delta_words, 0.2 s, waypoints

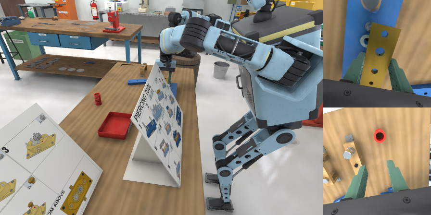R 91 368 1275, -1 100 0, 99 1 -12, 37. L 38 451 942, 0 100 0, -99 0 11, 44. Base. Camera 1380, 3 56 83, 100 -5 0

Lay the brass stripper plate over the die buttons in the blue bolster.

R right 0 tipaway 0 L right 26 down 16 near 3 tipright 1 close 10 B500500500
